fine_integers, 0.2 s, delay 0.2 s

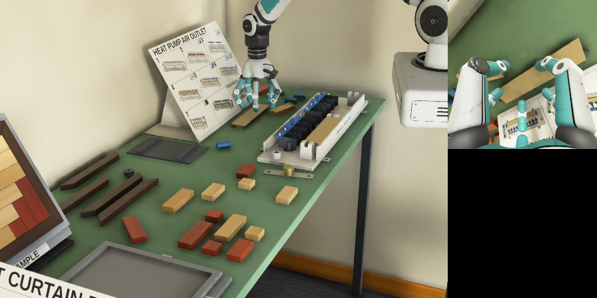R 550 -417 46, -1 1 -100, 96 -26 -1, 79, tips 0 -48 147, 45 -14 147, 28 39 147, -28 38 147, -45 -14 147. Base. Camera 284 1420 688, 19 -90 -40, -98 -19 -3
54980,-41684,4566,-24881,-18976,38,7948,0,-4802,14663,4542,-1441,14687,2789,3889,14672,-2795,3821,14697,-4509,-1437,14696,0,0,0

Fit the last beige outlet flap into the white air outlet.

54924,-41648,4233,-24944,-19026,36,7985,0,-4724,14656,4558,-1436,14681,2798,3915,14673,-2765,3818,14676,-4573,-1428,14714,-7,11,0
